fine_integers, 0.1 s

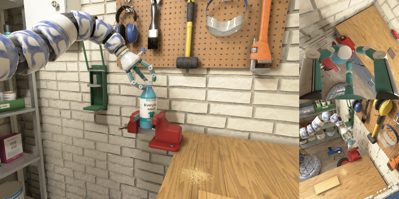R 855 246 1128, 63 -22 -74, -33 -94 0, 50, tips 0 -38 146, 26 15 146, -26 15 146. Camera 559 -383 1171, 43 89 -17, 90 -43 2
85531,24612,112759,27839,-4725,10679,4971,0,-3841,14624,2564,1476,14645,-2637,1545,14616

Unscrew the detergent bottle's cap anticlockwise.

85538,24615,112800,27843,-4712,10683,4482,0,-3919,14629,2107,1246,14644,-2380,1375,14616
